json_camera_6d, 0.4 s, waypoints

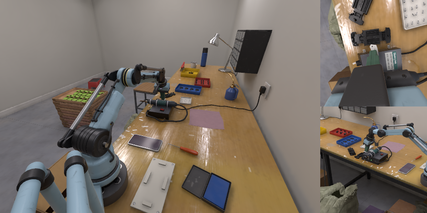R 22 -63 989, 10 66 74, 96 14 -25, 0. Camera 493, 0 -87 -49
{"arm": {"position": [0.022, -0.063, 0.989], "rotation": [0.269, -0.736, 0.621, 0.958, 0.140, -0.250], "gripper": 0.000}}

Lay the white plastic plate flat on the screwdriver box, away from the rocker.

{"arm": {"position": [0.022, -0.060, 0.990], "rotation": [0.270, -0.736, 0.621, 0.958, 0.140, -0.250], "gripper": 0.000}}
